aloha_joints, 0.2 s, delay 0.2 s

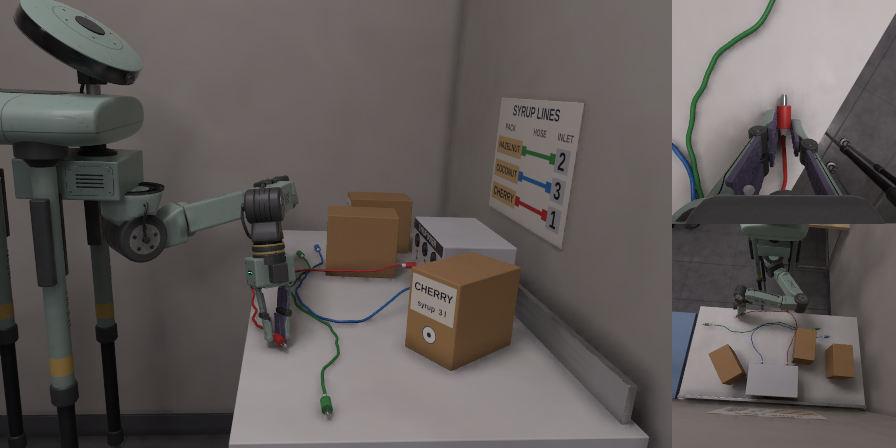R joints -36 98 74 132 -99 -86 -34, 542 -224 31, 10 -20 -97, -89 -45 0, 17. Torso joints 602. Base. Camera 542 -1194 500, 11 96 -25, 99 -10 5
[-0.631, 1.703, 1.284, 2.304, -1.734, -1.507, -0.598, 0.14, 0.602, 0.000, 0.000, 0.000]

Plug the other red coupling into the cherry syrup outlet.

[-0.528, 1.846, 1.246, 2.122, -1.796, -1.555, -0.923, 0.00, 0.602, 0.000, 0.000, 0.000]
